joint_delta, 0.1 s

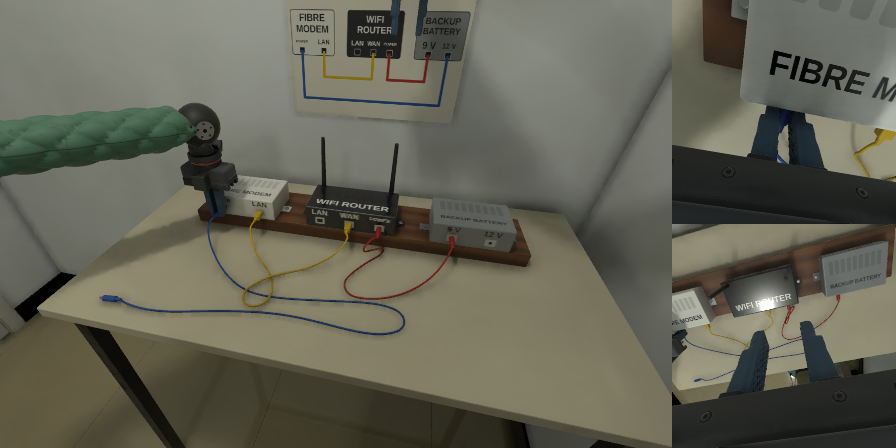R joints 125 5 -105 64 -54 96 -131, 831 145 443, 0 0 -100, 12 -99 0, 32. L joints 109 76 -112 110 93 -86 39, 673 528 62, -1 0 -100, 12 -99 0, 11. Torso joints 506. Camera 143 36 502, 76 27 -59, 34 -94 0

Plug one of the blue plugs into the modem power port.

R499499500498500500499500 L497494501493500504498490
